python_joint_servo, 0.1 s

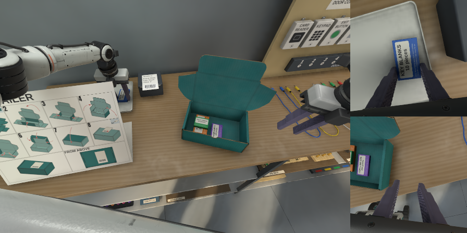R joints 84 67 -83 111 86 -79 50, 466 -295 162, 19 12 -98, -9 -99 -14, 40. L joints 84 32 -112 45 102 -63 24, 626 365 20, 10 3 -99, 22 -98 0, 49. Torso joints 393. Base. Head 10 52. Camera 144 13 555, 61 11 -79, 17 -98 0
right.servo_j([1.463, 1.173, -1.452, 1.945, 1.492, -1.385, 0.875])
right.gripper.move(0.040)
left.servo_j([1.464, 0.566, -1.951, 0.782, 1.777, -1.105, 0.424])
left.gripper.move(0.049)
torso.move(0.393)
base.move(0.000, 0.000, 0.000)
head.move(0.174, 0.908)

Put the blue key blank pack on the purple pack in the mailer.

right.servo_j([1.463, 1.174, -1.452, 1.946, 1.493, -1.385, 0.875])
left.servo_j([1.530, 0.586, -1.995, 0.833, 1.806, -1.126, 0.442])
left.gripper.move(0.040)
head.move(0.172, 0.906)
